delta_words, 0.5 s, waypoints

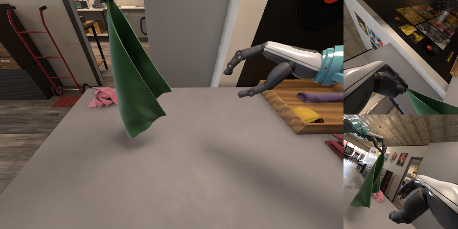R 158 163 292, -63 75 21, -45 -57 69, 48, tips 15 15 124, 21 78 126, 4 78 125. L -121 6 326, 38 72 58, -39 69 -61, 0, tips 13 -45 123, 22 -48 125, 4 -44 124. Base. Head 0 43. Camera 1284, 0 68 73, 100 0 0

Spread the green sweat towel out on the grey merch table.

R left 4 up 1 near 1 ccw 1 tipleft 1 open 1t500500500i500500500m500499500 L right 3 up 9 tipaway 1 cw 3 tipright 1 open 1t506471485i496521488m501508495 B500500500
